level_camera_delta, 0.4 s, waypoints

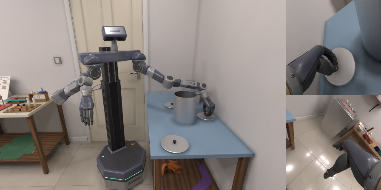R -325 435 829, 0 100 0, 25 0 -97, 96, tips 15 -12 123, 21 106 124, 4 106 125, -13 107 122, -28 104 102. L 523 588 1153, 0 100 0, -30 0 95, 16, tips 15 -30 124, 24 -61 125, 6 -60 125, -10 -40 66, -21 -39 59. Base. Camera 1378, -1 33 94, 100 3 0

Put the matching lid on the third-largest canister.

R500500500500500500500t500500500 L497458508500497500484t502480493i499510497m500507496r500500495l501499496 B500500500
